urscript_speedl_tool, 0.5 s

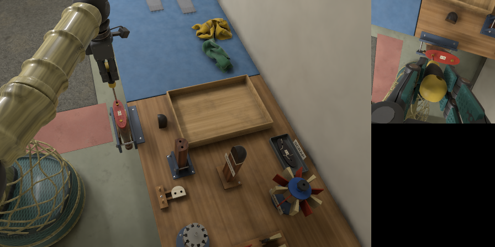R -210 672 608, 0 100 0, 28 0 -96, 30. Base. Camera 983, 4 85 53, 100 -5 0

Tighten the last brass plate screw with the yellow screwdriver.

speedl(in_tool([-0.001, 0.000, 0.012, 0.00, 0.00, 1.36]), a=5)
rq_move(255)
set_base([0.000, 0.000, 0.000])
